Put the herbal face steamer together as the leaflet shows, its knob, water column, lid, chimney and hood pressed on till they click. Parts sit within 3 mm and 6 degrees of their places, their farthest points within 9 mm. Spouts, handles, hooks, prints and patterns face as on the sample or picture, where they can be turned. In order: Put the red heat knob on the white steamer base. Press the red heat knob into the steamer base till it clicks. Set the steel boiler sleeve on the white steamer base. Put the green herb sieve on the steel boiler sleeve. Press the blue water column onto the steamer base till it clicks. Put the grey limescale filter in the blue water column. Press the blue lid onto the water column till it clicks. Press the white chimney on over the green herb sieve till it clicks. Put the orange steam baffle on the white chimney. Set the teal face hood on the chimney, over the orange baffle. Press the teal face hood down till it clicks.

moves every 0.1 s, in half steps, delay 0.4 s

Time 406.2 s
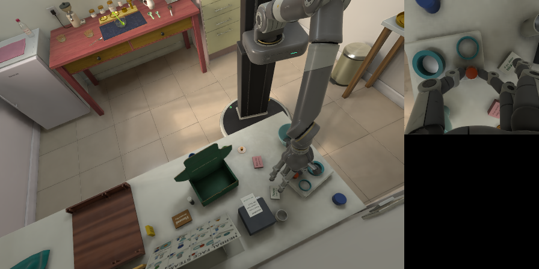C557 R563720330509598481409501459029t500473676i530596676m500525678r470595676e573582411

R483470492i500513491r500513491
R476482485i500511491r500510492
R471494480r500507495
R476502485i500505496
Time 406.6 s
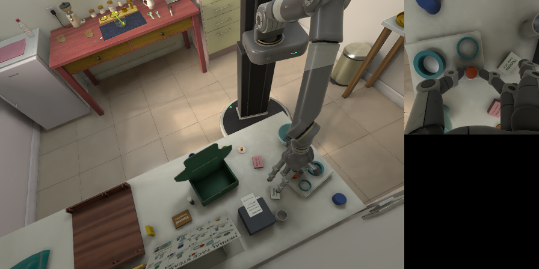C557 R563717330509598481409501459033t500471676i530610668m500527678r470611668e573580412

R488502492r500503498
Ri500504496
hold
hold
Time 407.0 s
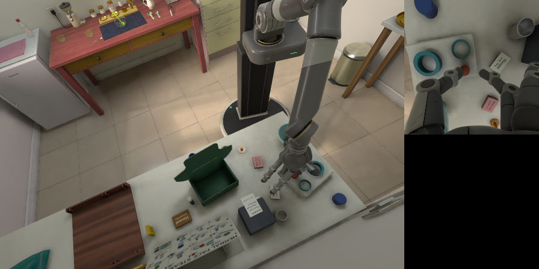C557 R558714327509598481409500459034t500470676i530620661m500527678r470623658e570581411

R498502501r500501499
R500506500
R500512500
R500514500
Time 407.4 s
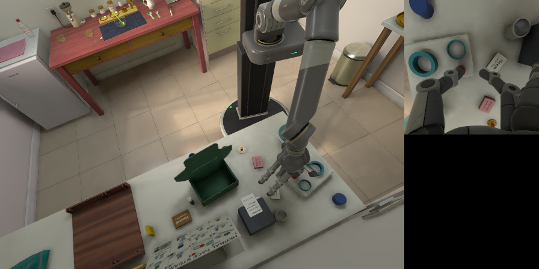C557 R557714326509598481409501459034t500470676i530624657m500527678r470624658e570581411

R498514501
R498520501
R498524501
R498528501500500504500
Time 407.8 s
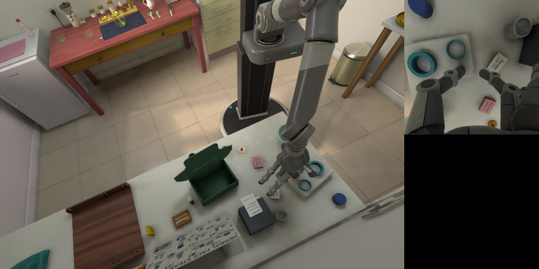C557 R557715326509598481409501459034t500470676i530625657m500527678r470623658e569582410

R498532501
R498534501t500499501
Rt500498502
R496536502
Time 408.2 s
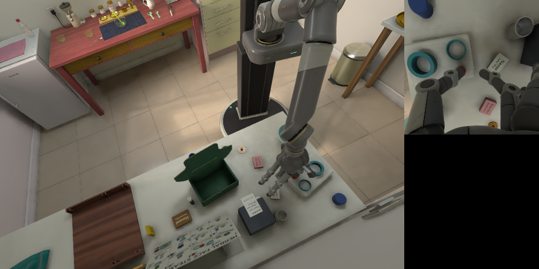C557 R557716326510598481409502459033t500471675i530625657m500527678r470623658e569582409

hold
R498538501t500497503
hold
Rt500497504
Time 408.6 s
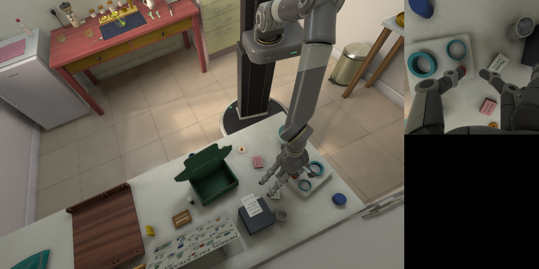C557 R557716326511598481409502459033t500471674i530625657m500527678r470623658e568583409

Rt500496504
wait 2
R498494501t500495504
R500454500499502507500
R500440491494512505500t500498501
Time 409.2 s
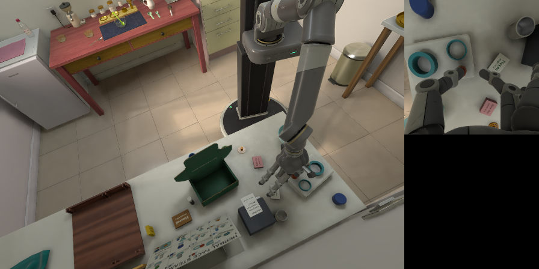C557 R557716326512598482409503459033t500471675i530625657m500527678r470623658e568583409

R495452485491524504500t500500498m500503500
R489480470491538504500t500492497m500511500
R485494461490548502500t500491498m500512500
R484500459488552503500
R483504457486554504500
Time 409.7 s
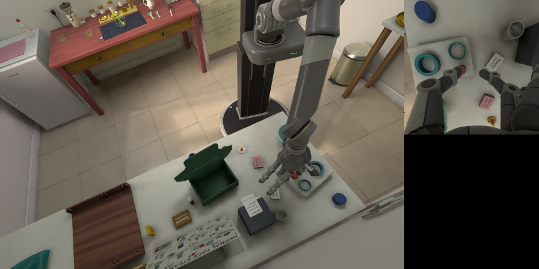C557 R557708325509598480407501463037t500467679i530625657m500527678r470623658e570578413

R486508458485554507500
R483508457486554508500
R485506456488554508500
R485508456489552509500
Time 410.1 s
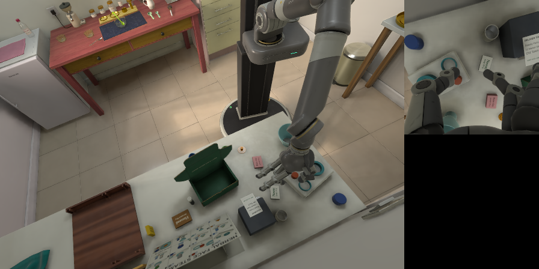C557 R553705316497596471400497501056t500460676i530625657m500539678r470623658e582583412

R485508456490552511500
R487508456492554510500
R484508455492552512500
R485512456492550512500
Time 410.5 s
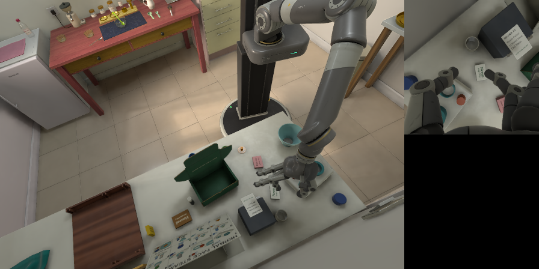C557 R549707307479592467409495542058t500458676i530625657m500539678r470623658e597599410

R488514464494542511500
R489516470497532508500
R488518474496528506500
R491524480498522505500
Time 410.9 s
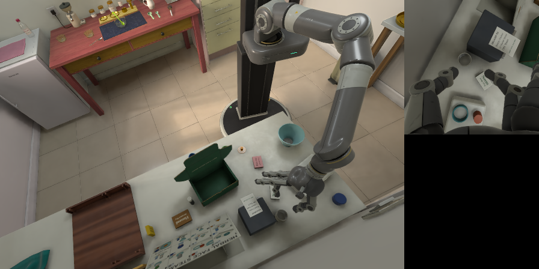C557 R545708297459588475434491575058t500458676i530625657m500540678r470623658e600623404

R496530486499514503500
R499522492498506501500
hold
hold
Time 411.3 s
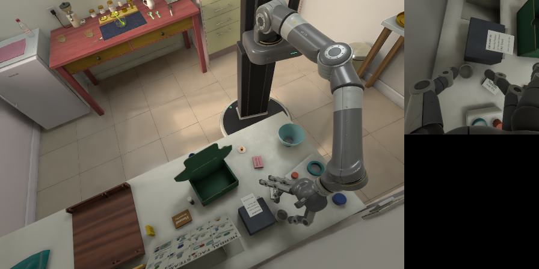C557 R543712291449584485456490589058t500458676i530625657m500540678r470623658e587638398

hold
R504512498
R506526499502498499500
R506534499
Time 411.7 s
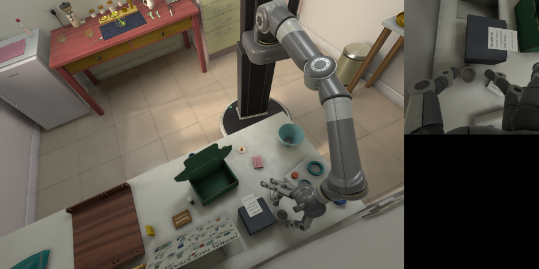C557 R542716290447584487461489591058t500458676i530625657m500540678r470623658e582642396

R502536499t500505500m500496500
R500530500t500512500m500488500
R500522500t500513500
R502510499t500504500m500497500
